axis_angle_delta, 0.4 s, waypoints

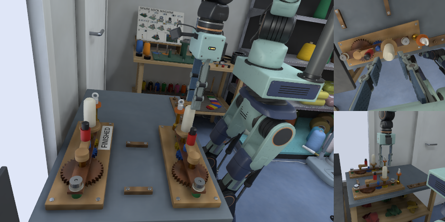R 376 260 197, 0 0 -100, 0 -100 0, 43. Base. Camera 572 824 447, -19 -87 -46, -98 14 15

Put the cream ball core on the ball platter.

position: -3.8 0.1 4.6; rotation: -0.50 0.17 0.85 0.7; gripper: 10.4
base: 0.0 0.0 0.0
